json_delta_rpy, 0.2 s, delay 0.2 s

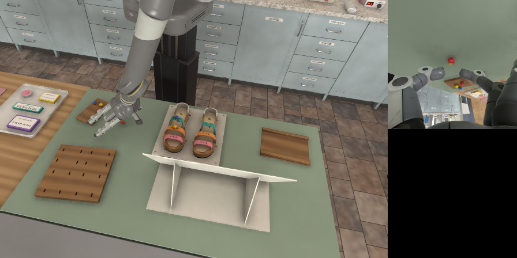R 392 46 40, -8 -42 -90, 94 -34 7, 28, tips 0 -27 158, 30 125 157, 0 25 160, -30 125 157. Base. Camera 919 664 847, -59 -30 -75, -51 86 6

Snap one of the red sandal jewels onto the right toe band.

{"arm": {"position": {"x": 0.1, "y": 1.2, "z": -14.4}, "rotation": {"roll": 0.7, "pitch": 0.0, "yaw": 0.4}}}
